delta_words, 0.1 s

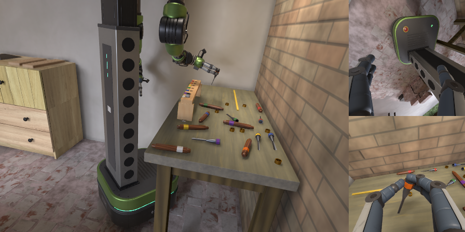R 267 218 1231, 92 30 -24, -27 4 -96, 7, tips 0 -12 144, 12 8 144, -12 17 148. L -232 492 1490, 3 92 -38, 40 -36 -84, 126, tips 0 75 145, 12 -74 147, -12 -74 147. Base. Camera 1181, 3 39 92, 100 -8 0

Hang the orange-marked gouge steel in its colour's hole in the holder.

R left 54 up 25 away 24 tipnear 11 ccw 4 tipright 4 close 7t500514494i500496498m500478491 L right 0 tipaway 0 B500500500
